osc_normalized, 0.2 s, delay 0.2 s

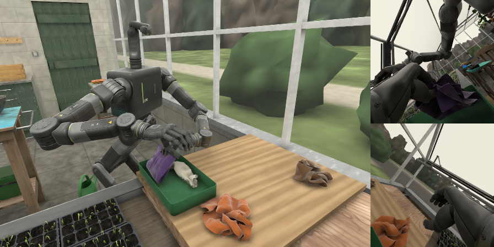R 478 -410 1030, 70 -1 -71, 71 -2 70, 50, tips 15 14 124, 21 79 125, 4 79 126, -12 80 122, -27 81 109. L 293 -240 904, -47 -73 -50, 27 42 -86, 1, tips 16 -33 125, 22 -50 126, 4 -48 127, -12 -47 122, -28 -90 109. Base. Camera 779 -998 1379, -41 84 -36, 90 43 -4

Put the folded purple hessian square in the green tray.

[0.000, 0.000, 0.000, 0.000, 0.000, 0.000, -0.05, 0.000, 0.000, 0.000, 0.000, 0.000, 0.000, 0.000, 0.000, 0.000, 0.000, 0.000, 0.000, 0.000, 0.000, 0.000, -0.034, -0.058, -0.010, 0.026, -0.016, -0.001, 1.00, 0.000, 0.000, 0.000, 0.000, 0.000, 0.000, 0.000, 0.000, 0.000, 0.000, 0.000, 0.000, 0.000, 0.000, 0.000, 0.000, 0.000, 0.000]
